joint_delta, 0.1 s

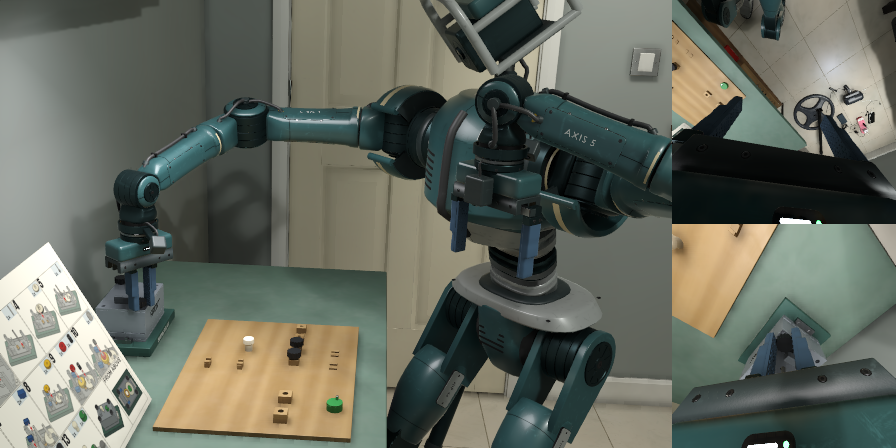R joints 92 43 -109 68 98 -75 102, 562 -334 98, 0 -1 -100, 98 20 0, 22. L joints 110 67 -80 130 115 -106 67, 308 249 314, 0 0 -100, 0 100 0, 110. Torso joints 364. Base. Camera 1094 943 671, -58 -76 -30, -80 59 3

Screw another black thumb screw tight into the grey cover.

R523492467493526511802494 L504498503496506495500500 T496 B500500500
